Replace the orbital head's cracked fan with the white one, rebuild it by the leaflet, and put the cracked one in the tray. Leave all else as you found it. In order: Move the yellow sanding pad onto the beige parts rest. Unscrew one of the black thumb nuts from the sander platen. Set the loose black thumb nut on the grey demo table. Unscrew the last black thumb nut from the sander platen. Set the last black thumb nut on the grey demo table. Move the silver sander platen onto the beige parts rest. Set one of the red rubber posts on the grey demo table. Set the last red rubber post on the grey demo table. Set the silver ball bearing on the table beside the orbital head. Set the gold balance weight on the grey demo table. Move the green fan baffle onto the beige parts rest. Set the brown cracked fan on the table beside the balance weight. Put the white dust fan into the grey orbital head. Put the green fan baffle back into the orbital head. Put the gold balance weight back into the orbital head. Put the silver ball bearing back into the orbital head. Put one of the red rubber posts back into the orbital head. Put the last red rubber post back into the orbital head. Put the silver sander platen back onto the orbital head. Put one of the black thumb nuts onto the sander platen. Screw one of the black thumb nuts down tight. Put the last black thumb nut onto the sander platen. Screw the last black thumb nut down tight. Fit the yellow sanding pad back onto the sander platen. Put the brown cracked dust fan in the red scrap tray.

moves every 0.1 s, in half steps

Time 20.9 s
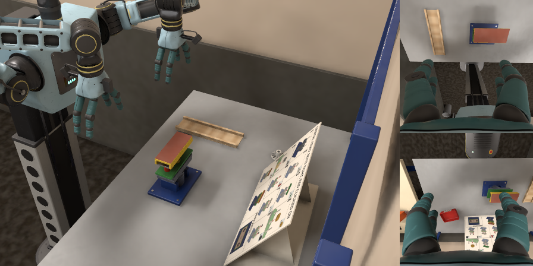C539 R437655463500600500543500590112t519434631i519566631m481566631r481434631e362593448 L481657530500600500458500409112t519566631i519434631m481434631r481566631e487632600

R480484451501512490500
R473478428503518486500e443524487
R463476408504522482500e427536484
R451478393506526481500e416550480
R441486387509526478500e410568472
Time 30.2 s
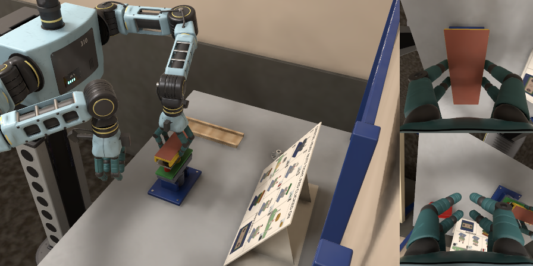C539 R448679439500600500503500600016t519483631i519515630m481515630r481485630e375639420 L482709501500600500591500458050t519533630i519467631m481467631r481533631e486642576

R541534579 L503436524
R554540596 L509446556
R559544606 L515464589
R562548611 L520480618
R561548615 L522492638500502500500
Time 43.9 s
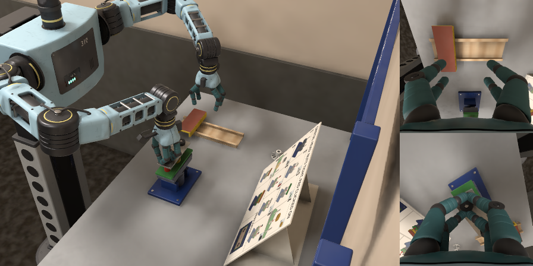C539 R477713489500600500435500576000t519496631i519507632m481505630r481494631e419648439 L508715568500600500590500457070t519543631i519457631m481457631r481543631e475644636

R496500501501354498500 Le503506497
R496500501501356498500
R496500499501356498500
R498500499498356499500
R498500499498356499500
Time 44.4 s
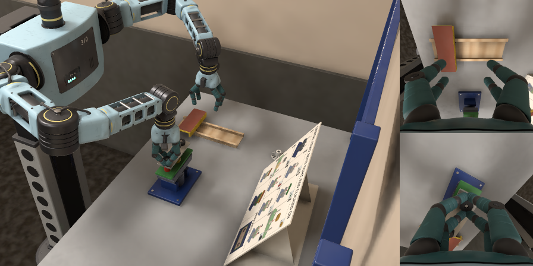C539 R476713489500600500401500485000t519496631i519507632m481505631r481494631e419647439 L508716568500600500590500457070t519543631i519457631m481457631r481543631e475645636

R498500499500354500500
R496500499500354500500
R496500499501354498500
R496500499501356498500
R498500499501356498500
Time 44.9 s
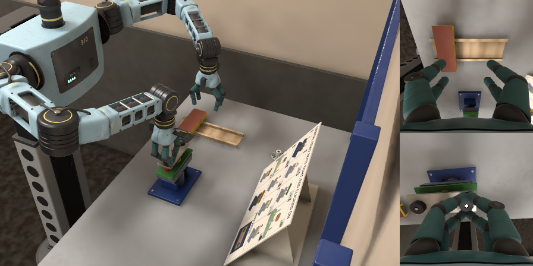C539 R476713489500600500461500408000t519496631i519507632m481505631r481494631e419648439 L508715568500600500590500457070t519543631i519457631m481457631r481543631e475645636

R498500499500356500500
R498500499500354500500
R498502499500354500500
R498502499500356500500
R498500499500356500500
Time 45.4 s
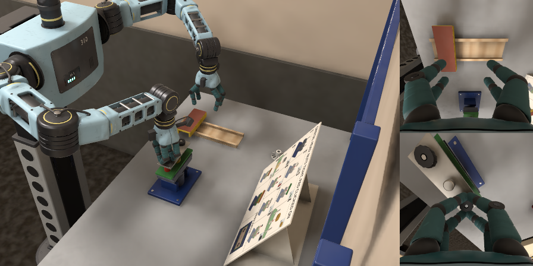C539 R476713489500600500557500418000t519496631i519507632m481505631r481494631e419648439 L508715568500600500590500457070t519543631i519457631m481457631r481543631e475645636

R498500499500356500500
R498500499500354500500
R498500499500354500500e502492501 Le501500496
R498500499500354500500
R497500501500356500500
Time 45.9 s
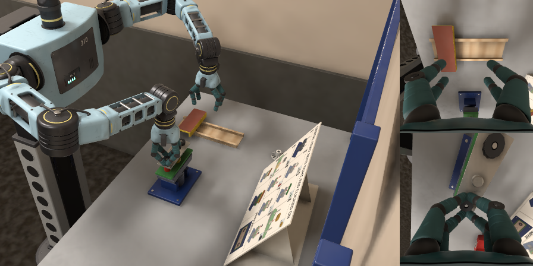C539 R476713489500600500600500505000t519496631i519507632m481505631r481494631e419648439 L508715568500600500590500457070t519543631i519457631m481457631r481543631e475645636

R497500501500380500500
R497500501500422500500
hold
Rt499510496i500483492m500487494r500515493
Rt500508496i500486493m500490495r500513494
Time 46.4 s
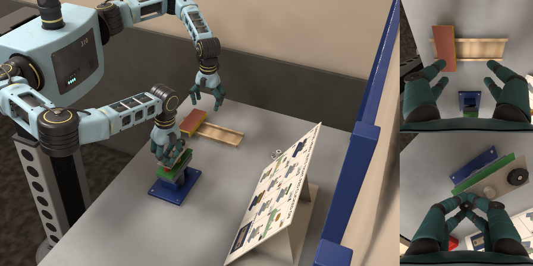C539 R476713489500600500583500556000t519496631i519507632m481505631r481494631e419648439 L508715568500600500590500457070t519543631i519457631m481457631r481543631e475645636

Ri500485493m500489495
R496502499500508500500t500508496i500486493m500490495r500513494
R496502499500546500500t500504498i500491496m500494497r500508496
R496502499500590500500t499496499i500500498m500503499r500499498
R498500499500626500500t499491500i500507499m500508500r500492500
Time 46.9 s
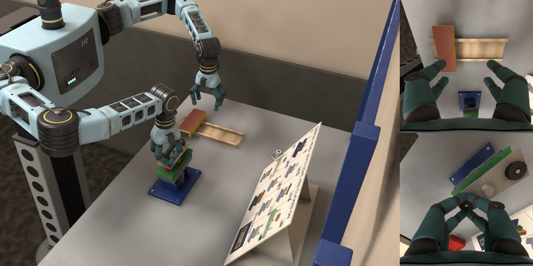C539 R476713489500600500592500538000t519494631i519507632m481507631r481494631e419648439 L508715568500600500590500457070t519543631i519457631m481457631r481543631e475645636

R498500499500642500500t500491500i500508499m500508500
R498500499501648498500r500492500e500496500
R496502501501648498500t500497500r500495500
R496502499500648500500r500498500
R496502499500648500500
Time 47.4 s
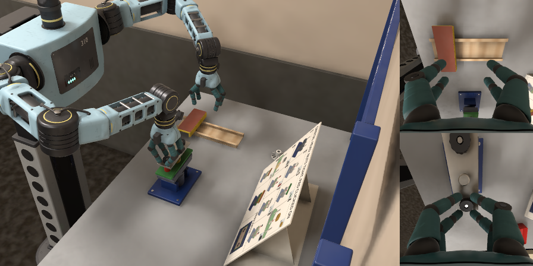C539 R476713489500600500582500442013t519485631i519514631m481514631r481485631e419648439 L508715568500600500590500457070t519543631i519457631m481457631r481543631e475645636

R498502499500648500500
R498502499500650500500e499492502
R496502499500650500500
R496500499500650500500
R496500499500648500500
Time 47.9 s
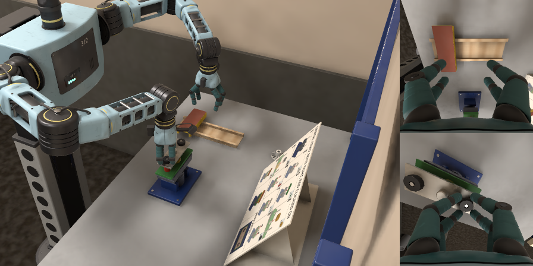C539 R476713489500600500491500400013t518485631i519515631m481515631r481485631e419647439 L508715568500600500590500457070t519543631i519457631m481457631r481543631e475645636

R498500499500648500500
R498502499500648500500
R498502499500648500500
R496502501498648499500
R496502501498650499500
